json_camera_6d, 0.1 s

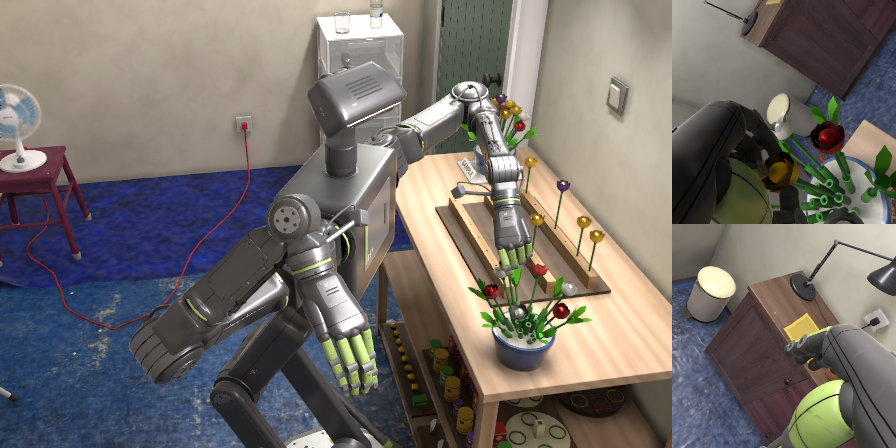R 14 197 1029, 1 85 53, 57 43 -70, 96, tips 15 -12 123, 21 106 124, 4 106 125, -13 107 122, -28 104 102. L 382 103 1549, 23 89 40, 16 -44 88, 13, tips 17 -26 106, 18 -65 107, 6 -44 69, -10 -40 62, -21 -40 56. Base. Camera 1149, -2 -85 -53
{"right": {"position": [0.014, 0.197, 1.029], "rotation": [0.824, -0.307, 0.476, 0.567, 0.433, -0.701], "gripper": 0.096, "thumb": [0.015, -0.012, 0.123], "index": [0.021, 0.106, 0.124], "middle": [0.004, 0.106, 0.125], "ring": [-0.013, 0.107, 0.122], "little": [-0.028, 0.104, 0.102]}, "left": {"position": [0.382, 0.103, 1.549], "rotation": [-0.961, 0.138, 0.240, 0.158, -0.440, 0.884], "gripper": 0.013, "thumb": [0.017, -0.026, 0.106], "index": [0.018, -0.065, 0.107], "middle": [0.006, -0.044, 0.069], "ring": [-0.010, -0.040, 0.062], "little": [-0.021, -0.040, 0.056]}, "base": [0.000, 0.000, 0.000]}

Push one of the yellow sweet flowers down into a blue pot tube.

{"right": {"position": [0.014, 0.197, 1.029], "rotation": [0.824, -0.306, 0.477, 0.566, 0.434, -0.701], "gripper": 0.096, "thumb": [0.015, -0.012, 0.123], "index": [0.021, 0.106, 0.124], "middle": [0.004, 0.106, 0.125], "ring": [-0.013, 0.107, 0.122], "little": [-0.028, 0.104, 0.102]}, "left": {"position": [0.386, 0.116, 1.556], "rotation": [-0.961, 0.136, 0.240, 0.158, -0.441, 0.883], "gripper": 0.011, "thumb": [0.017, -0.027, 0.106], "index": [0.018, -0.062, 0.107], "middle": [0.006, -0.044, 0.069], "ring": [-0.010, -0.042, 0.061], "little": [-0.021, -0.040, 0.055]}, "base": [0.000, 0.000, 0.000]}
